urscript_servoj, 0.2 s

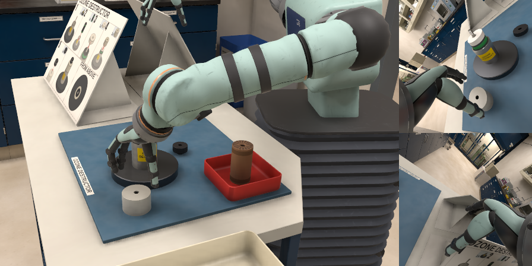R joints 132 41 -87 104 -122 96 -117, 469 31 1113, 0 0 -100, 100 0 0, 81, tips 13 -10 103, 18 89 104, 3 90 105. L joints 85 98 -93 82 -54 56 107, 515 483 939, 0 0 -100, -77 64 0, 74, tips 13 4 105, 18 -83 106, 3 -82 106. Torso joints 206. Base. Camera 456 1152 1341, -7 -90 -43, -100 6 3
servoj([2.3087, 0.7235, -1.5220, 1.8221, -2.1306, 1.6772, -2.0344]) # right
rq_move(0) # right
set_thumb([0.013, -0.010, 0.103]) # right
set_index([0.018, 0.089, 0.104]) # right
set_middle([0.003, 0.090, 0.105]) # right
servoj([1.4762, 1.7127, -1.6156, 1.4269, -0.9456, 0.9715, 1.8620]) # left
rq_move(20) # left
set_thumb([0.013, 0.004, 0.105]) # left
set_index([0.018, -0.083, 0.106]) # left
set_middle([0.003, -0.082, 0.106]) # left
set_torso([0.206])
set_base([0.000, 0.000, 0.0000])

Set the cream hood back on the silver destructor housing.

servoj([1.4549, 1.7074, -1.6172, 1.4166, -0.9285, 0.9523, 1.8466]) # left
set_thumb([0.013, 0.005, 0.105]) # left
set_base([0.000, 0.000, -0.0001])
